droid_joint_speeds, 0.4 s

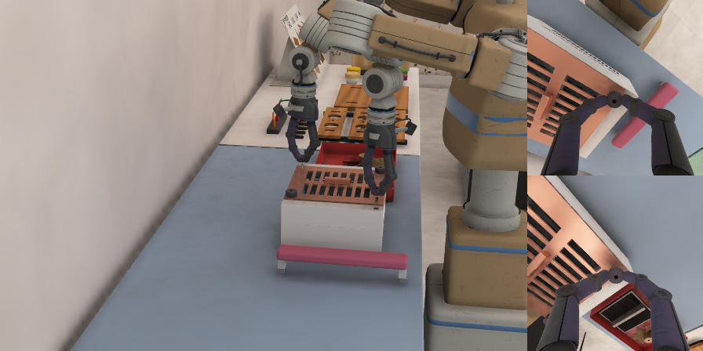R joints 110 -4 -132 75 -52 29 -144, 446 -96 936, 0 1 -100, 73 -69 0, 16, tips 0 -15 145, 0 18 145. L joints 105 4 -107 124 -69 4 154, 258 93 937, 0 0 -100, -59 81 0, 16, tips 0 16 145, 0 -17 146. Torso joints 534. Base. Camera 226 1775 1576, 16 -93 -35, -99 -17 0

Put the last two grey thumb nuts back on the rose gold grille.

[0.02, -0.04, -0.07, 0.01, 0.06, 0.03, -0.23, 0.99, 0.000, 0.000, 0.000, 0.000, 0.000, 0.000, -0.03, 0.00, 0.01, -0.01, -0.02, -0.02, 0.23, 0.99, 0.000, 0.000, 0.000, 0.000, 0.000, 0.000, 0.000, 0.000, 0.000, 0.000]
